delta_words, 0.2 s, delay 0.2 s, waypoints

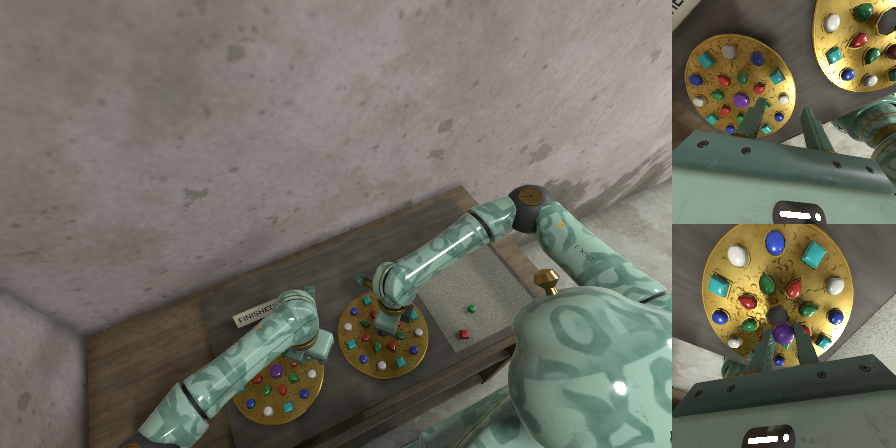R 75 860 331, 0 100 -1, 39 1 92, 29. L -110 808 248, 0 100 0, 94 0 -35, 50. Base. Camera 928, -5 80 60, 100 6 0

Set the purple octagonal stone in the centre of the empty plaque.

R left 16 down 3 near 1 ccw 2 close 29 L left 6 up 1 near 1 tipaway 0 B500500500
